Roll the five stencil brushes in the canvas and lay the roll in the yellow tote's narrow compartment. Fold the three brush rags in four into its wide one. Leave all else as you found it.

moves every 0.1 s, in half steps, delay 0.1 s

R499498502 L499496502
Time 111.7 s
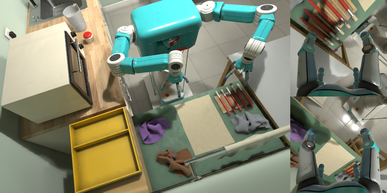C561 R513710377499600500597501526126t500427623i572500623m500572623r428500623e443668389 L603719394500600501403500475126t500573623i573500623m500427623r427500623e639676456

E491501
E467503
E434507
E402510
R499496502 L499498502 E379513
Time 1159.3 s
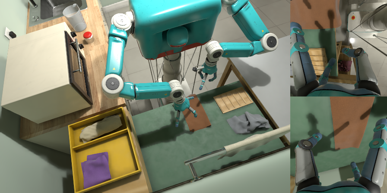C561 R525730347526594478574466442106t500440623i596500608m500559623r404500609e442659351 L565725396496599488419504558028t500521623i596500609m500479623r407500611e636685419

R501498552496536492500 L550494509502526496500
R503500556492532490500 L548494509502528496500
R503504560484530490500 L548494509504530496500
R507508564480528488500 L546496509504530496500
R511512568478526488500e548558521 L544496509504528494500
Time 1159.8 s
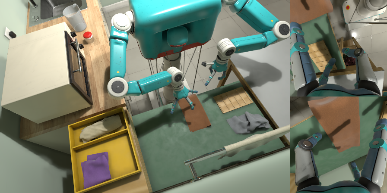C561 R526731361525589462552454428106t500440623i596500608m500559623r404500609e448672354 L577724398497600492435504576028t500521623i596500609m500479623r407500611e648676428

R513516566478524488500e556560527 L542496506504528494500
R513518560480522488500e556562535 L536496504504528496500e522478526
R511520548480522488500e550556537 L528496504502526496500e516486520
R510520536480520490500 L520498502502524496500
R508520526482512492500 L514498500502518498500
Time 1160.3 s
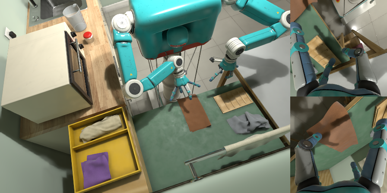C561 R530736377524575438527434430106t500440623i596500608m500559623r404500609e462687363 L588724399500600495460504592028t500521623i596500609m500479623r407500611e653670433

R506522520486504494500 L510498500502512498500
R506526516488502496500 L508496500502508498500
R506528512488502496500 L506496500500506498500
R504528510488500496500 L504498500500506500500
R504528510488500496500 L504498500500506500500
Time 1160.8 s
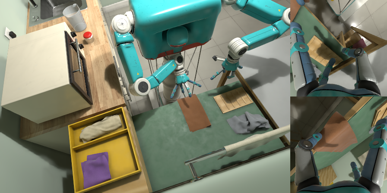C561 R531743380525566429522425438106t500440623i596500608m500559623r404500609e467694369 L590724399500600496468504595028t500521623i596500609m500479623r407500611e654668434

R504528508488502496500e516516518 L504498498500506498500
R502528506490502496500 L502498500500506498500
R502530506490502496500 L500498500502506500500
R500528504490502496500 L500496500502506500500
R500516502494500498500
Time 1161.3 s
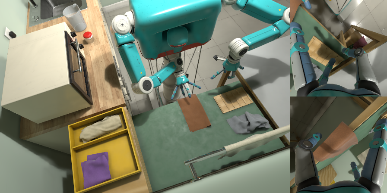C561 R532751382527557422518418446106t500440623i596500608m500559623r404500609e470699375 L590724398501600497473503596028t500521623i596500609m500479623r407500611e654667433

hold
hold
hold
R502498496
R504498488
R504498484
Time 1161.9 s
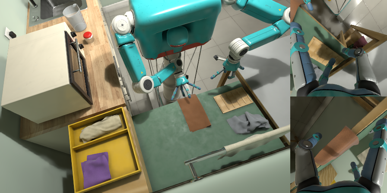C561 R533753381527556422518417447106t500440623i596500608m500559623r404500609e470699374 L590724398501600497474503597028t500521623i596500609m500479623r407500611e654667433

R504496482
R506496480
R508498478e502488490
R506498480e504488490
R506498482
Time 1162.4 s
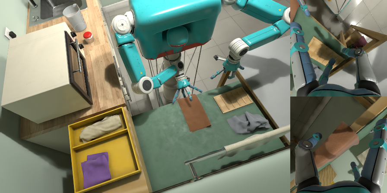C561 R534753375527556421518417447106t500440623i596500608m500559623r404500609e469696372 L590724398501600497474503597028t500521623i596500609m500479623r407500611e654667433

R506498484
R504498486
hold
hold
hold
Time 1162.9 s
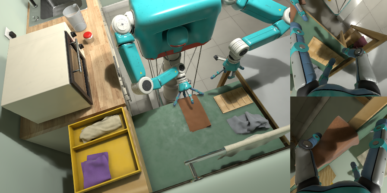C561 R535753372527556422518417447106t500440623i596500608m500559623r404500609e469695371 L590724398501600497474503597028t500521623i596500609m500479623r407500611e654667433

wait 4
R498498504t500506500m500495500
R498496506
R498494508m500495500
R498492508m500495500
R498492508m500495500
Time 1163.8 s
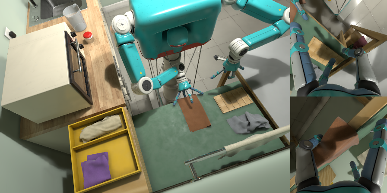C561 R535752373527556422518417447095t500446623i596500608m500554623r404500609e469696371 L590724398501600497474503597028t500521623i596500609m500479623r407500611e654667433

R498492506t500501500m500495500
R498492508502500500500t500503500m500495500
R498492508502500502500t500504500m500495500
R496492508502500502500t500504500m500495500
R498492510504500500500t500503500m500495500
